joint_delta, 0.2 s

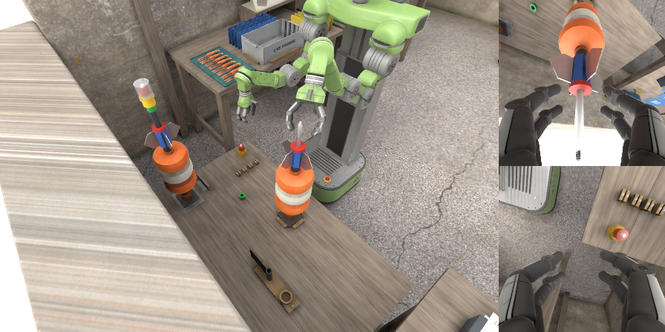R joints 5 -9 75 52 109 160 85, 510 -240 193, 0 0 -100, 95 31 0, 54, tips 18 -35 146, 18 35 147, -18 34 147, -18 -35 146. L joints 2 39 78 29 42 -147 -14, 650 281 546, 51 29 -81, -49 87 0, 62, tips 18 39 146, 18 -39 146, -18 -38 146, -18 39 147. Torso joints 552. Base. Camera 1220 750 1235, -37 -52 -77, -78 63 -6

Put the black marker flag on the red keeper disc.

R500500500500500500500501i500500500m500500500r500500500 L500502501496502497502501t500500500i500499500m500500500r500500500 B500500500
